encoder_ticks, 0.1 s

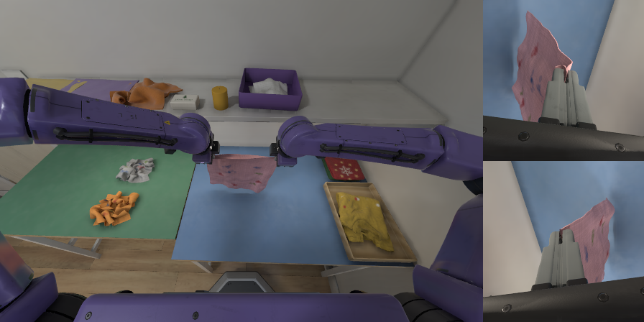R joints 117 46 71 122 -76 -89 15, 504 -133 287, 48 -2 -88, -88 3 -48, 2. L joints 147 25 40 119 -67 -53 1, 514 111 288, 48 -2 -88, 88 -3 48, 3. Torso joints 764. Base. Head 0 50. Camera 127 0 715, 64 0 -77, 0 -100 0
3380,2572,2856,3434,1182,1040,2223,2,3720,2328,2500,3398,1287,1449,2058,3,764,0,0,2048,2048,2617

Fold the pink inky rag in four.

3380,2572,2856,3434,1181,1039,2223,0,3720,2328,2500,3398,1287,1448,2058,6,764,0,0,2048,2048,2617
